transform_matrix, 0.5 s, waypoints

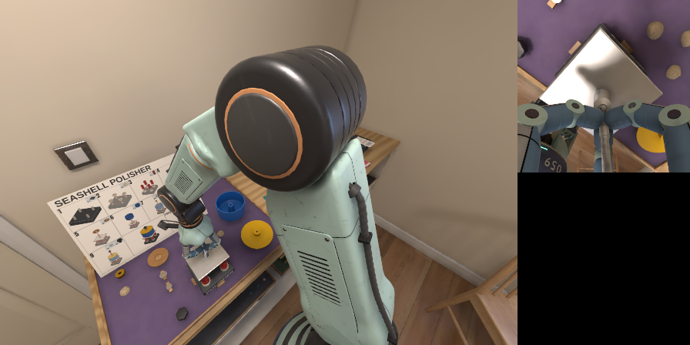R 384 80 1006, 2 -2 -100, 27 -96 3, 2, tips 0 -9 132, 7 5 132, -8 4 133. Base. Camera 34 154 1571, 58 -50 -64, -65 -76 0
matrix: 0.964 0.265 0.018 0.384 0.266 -0.964 -0.024 0.080 0.011 0.028 -1.000 1.006; gripper: 0.002; thumb: 0.000 -0.009 0.132; index: 0.007 0.005 0.132; middle: -0.008 0.004 0.133
base: 0.000 0.000 0.000

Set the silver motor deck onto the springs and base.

matrix: 0.965 0.262 0.015 0.384 0.263 -0.965 -0.024 0.080 0.008 0.027 -1.000 0.997; gripper: 0.000; thumb: 0.000 0.003 0.122; index: -0.008 -0.004 0.117; middle: 0.012 -0.005 0.114
